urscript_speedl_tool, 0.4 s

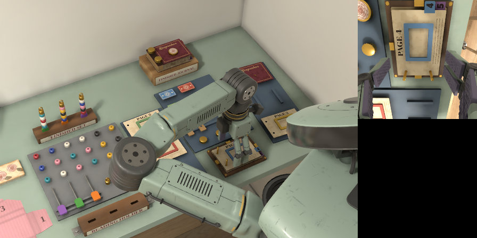R 168 1282 1053, 0 100 0, 48 0 -88, 88. Base. Camera 1328, 1 74 67, 100 -2 0

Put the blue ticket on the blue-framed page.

speedl(in_tool([-0.026, -0.171, -0.063, 0.00, 0.00, 0.00]), a=5)
rq_move(154)
set_base([0.000, 0.000, 0.000])
